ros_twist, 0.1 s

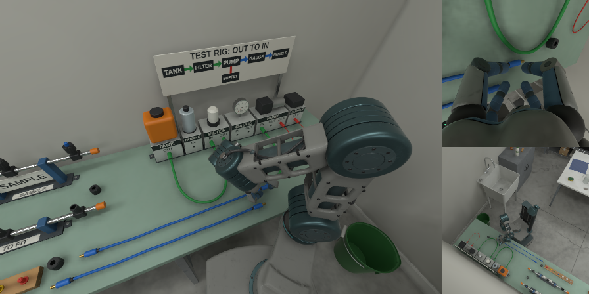R 359 -11 60, 17 -52 -84, -48 -79 39, 41, tips 0 -30 157, 30 0 157, 0 30 157, -30 0 158. Base. Head -4 47. Camera 19 158 635, 68 -5 -73, -7 -100 0

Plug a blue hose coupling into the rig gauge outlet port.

twist: {linear: {x: 0.036, y: -0.045, z: -0.050}, angular: {x: -0.40, y: -0.10, z: -0.05}}
gripper: {position: 0.041}
thumb: {thumb_x: 0.000, thumb_y: 0.000, thumb_z: 0.000}
index: {index_x: 0.000, index_y: 0.000, index_z: 0.000}
middle: {middle_x: 0.000, middle_y: 0.000, middle_z: 0.000}
ring: {ring_x: 0.000, ring_y: 0.000, ring_z: 0.000}
cmd_vel: {linear: {x: 0.000, y: 0.000}, angular: {z: 0.00}}
head: {pan: 0.00, tilt: 0.00}
